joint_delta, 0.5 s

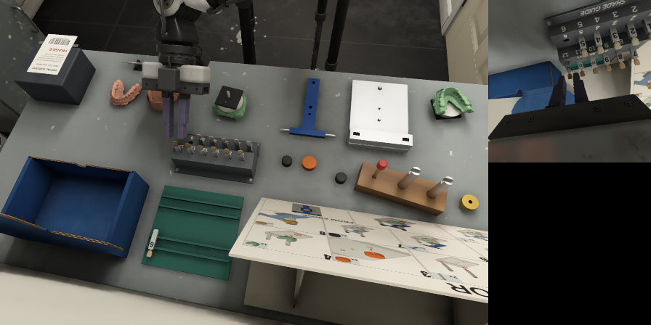R joints -21 107 105 127 137 78 73, 705 -279 91, 76 -15 -64, 20 98 1, 15. Torso joints 647. Base. Camera 1018 -112 609, -42 -7 -90, 2 100 -9

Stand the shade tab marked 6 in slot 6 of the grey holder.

R543492437227199427805500
